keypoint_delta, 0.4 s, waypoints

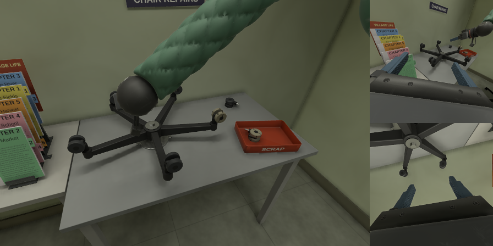R -162 305 520, -28 53 80, -94 1 -34, 85. L -556 265 204, 45 7 89, 88 12 -46, 110. Base. Head -12 37. Camera 598, 0 61 80, 100 0 0

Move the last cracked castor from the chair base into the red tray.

R648502543505509494504509496 L500500500 B500500500
